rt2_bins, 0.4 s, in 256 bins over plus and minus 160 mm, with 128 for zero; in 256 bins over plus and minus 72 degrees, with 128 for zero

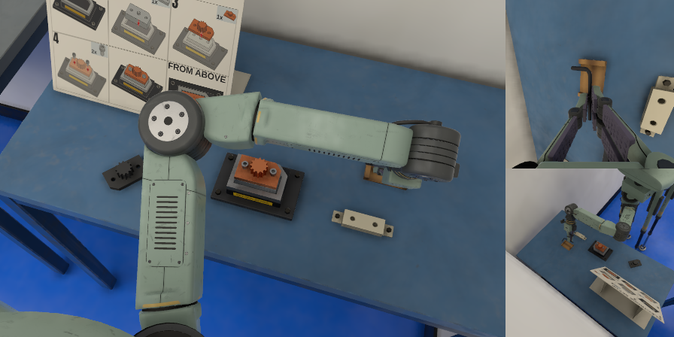R 739 -138 70, 42 13 -90, -87 -24 -44, 5. Base. Camera 246 -97 796, 44 22 -87, 48 -88 1

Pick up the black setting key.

0 89 160 165 123 176 180 255 128 128 128
